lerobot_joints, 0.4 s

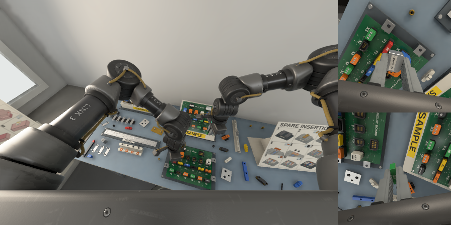R joints 98 32 -117 124 -67 -7 80, 419 -222 192, 1 0 -100, 99 16 1, 8. L joints 89 -13 -120 111 -63 -11 -49, 319 -22 118, 0 1 -100, 99 16 0, 24. Torso joints 900. Base. Head 0 52. Camera 125 -1 738, 62 0 -79, 0 -100 0
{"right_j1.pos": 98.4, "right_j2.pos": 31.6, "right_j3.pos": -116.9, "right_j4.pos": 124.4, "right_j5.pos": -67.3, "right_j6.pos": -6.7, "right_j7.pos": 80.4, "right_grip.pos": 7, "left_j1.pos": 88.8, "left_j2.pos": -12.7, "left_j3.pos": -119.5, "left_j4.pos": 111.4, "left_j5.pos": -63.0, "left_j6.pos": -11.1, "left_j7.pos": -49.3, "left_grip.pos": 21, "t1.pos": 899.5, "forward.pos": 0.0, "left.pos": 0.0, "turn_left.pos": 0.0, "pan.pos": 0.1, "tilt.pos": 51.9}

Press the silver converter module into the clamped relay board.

{"right_j1.pos": 98.4, "right_j2.pos": 31.4, "right_j3.pos": -116.9, "right_j4.pos": 124.4, "right_j5.pos": -67.4, "right_j6.pos": -6.7, "right_j7.pos": 80.7, "right_grip.pos": 0, "left_j1.pos": 88.8, "left_j2.pos": -12.6, "left_j3.pos": -119.6, "left_j4.pos": 111.6, "left_j5.pos": -63.0, "left_j6.pos": -11.3, "left_j7.pos": -49.2, "left_grip.pos": 0, "t1.pos": 899.6, "forward.pos": 0.8, "left.pos": -0.1, "turn_left.pos": -12.1, "pan.pos": 0.1, "tilt.pos": 51.9}
